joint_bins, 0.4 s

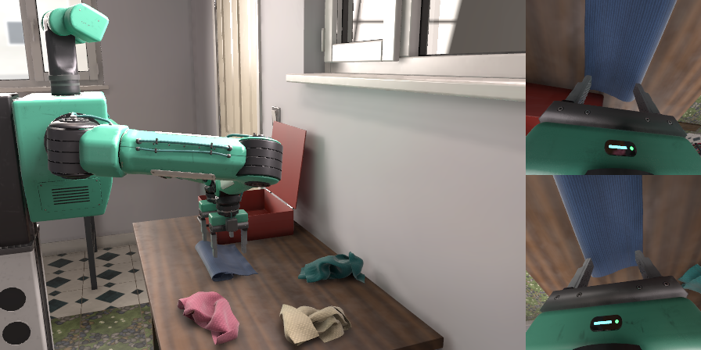R joints 86 21 -112 109 78 -69 0, 469 -34 65, 0 0 -100, 100 0 0, 80. L joints 54 35 -75 114 60 -95 -15, 469 111 64, 0 0 -100, -100 -1 0, 80. Torso joints 686. Base. Camera 130 -1332 618, 32 92 -23, 94 -33 -2

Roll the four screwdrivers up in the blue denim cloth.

126 128 127 144 120 125 145 185 123 130 125 144 123 125 141 186 128 128 128 128
